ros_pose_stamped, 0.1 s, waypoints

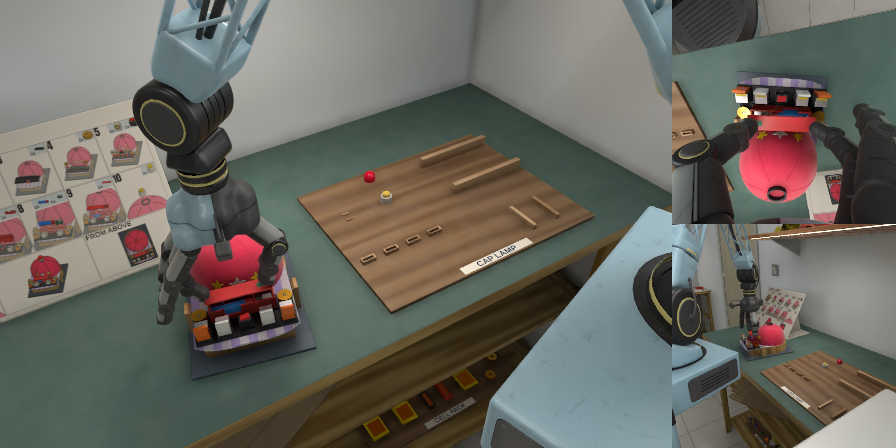R 573 234 120, 0 0 -100, 50 87 0, 70, tips 0 -48 174, 30 98 175, 0 45 178, -30 95 176. Camera 77 481 656, 56 -52 -64, -71 -70 -6
pose: {position: {x: 0.5731, y: 0.2342, z: 0.1196}, orientation: {x: 0.259, y: 0.966, z: 0.000, w: 0.002}}
gripper: {position: 0.0697}
thumb: {thumb_x: 0.0000, thumb_y: -0.0476, thumb_z: 0.1741}
index: {index_x: 0.0303, index_y: 0.0983, index_z: 0.1752}
middle: {middle_x: 0.0000, middle_y: 0.0454, middle_z: 0.1777}
ring: {ring_x: -0.0303, ring_y: 0.0949, ring_z: 0.1759}

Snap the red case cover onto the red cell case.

pose: {position: {x: 0.5726, y: 0.2341, z: 0.1144}, orientation: {x: 0.259, y: 0.966, z: 0.001, w: 0.002}}
gripper: {position: 0.0548}
thumb: {thumb_x: 0.0000, thumb_y: -0.0411, thumb_z: 0.1729}
index: {index_x: 0.0303, index_y: 0.0979, index_z: 0.1754}
middle: {middle_x: 0.0000, middle_y: 0.0336, middle_z: 0.1765}
ring: {ring_x: -0.0303, ring_y: 0.0945, ring_z: 0.1760}
